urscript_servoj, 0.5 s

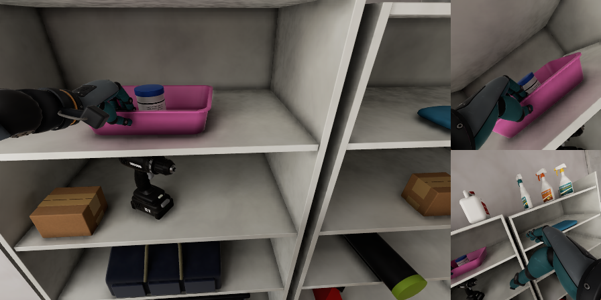R joints 74 64 -17 128 -88 58 -99, 362 -87 178, 17 91 -38, 92 -1 38, 96, tips 15 -12 123, 21 106 124, 4 106 125, -13 107 122, -28 104 102. L joints 48 147 -56 118 61 -7 64, 327 539 53, 56 30 -77, -68 -37 -64, 0, tips 16 -38 124, 21 -55 125, 4 -51 124, -13 -48 121, -28 -51 109. Torso joints 777. Camera 120 61 243, 65 57 -51, 66 -75 0
servoj([1.2959, 1.1131, -0.3048, 2.2270, -1.5301, 1.0208, -1.7247]) # right
rq_move(0) # right
set_thumb([0.015, -0.012, 0.123]) # right
set_index([0.021, 0.106, 0.124]) # right
set_middle([0.004, 0.106, 0.125]) # right
set_ring([-0.013, 0.107, 0.122]) # right
set_little([-0.028, 0.104, 0.102]) # right
servoj([0.8291, 2.5589, -0.9838, 2.0544, 1.0634, -0.1286, 1.1209]) # left
rq_move(254) # left
set_thumb([0.016, -0.038, 0.124]) # left
set_index([0.021, -0.055, 0.125]) # left
set_middle([0.004, -0.051, 0.124]) # left
set_ring([-0.013, -0.048, 0.121]) # left
set_little([-0.028, -0.051, 0.109]) # left
set_torso([0.777])

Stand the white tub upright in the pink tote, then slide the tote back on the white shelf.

servoj([1.2889, 1.1178, -0.3004, 2.2320, -1.5287, 1.0166, -1.7243]) # right
servoj([0.9997, 2.5671, -0.9957, 2.1477, 1.1443, -0.2679, 0.9788]) # left
rq_move(255) # left
set_thumb([0.017, -0.057, 0.117]) # left
set_index([0.020, -0.043, 0.121]) # left
set_middle([0.004, -0.049, 0.123]) # left
set_ring([-0.012, -0.047, 0.121]) # left
set_little([-0.028, -0.052, 0.109]) # left
set_torso([0.778])
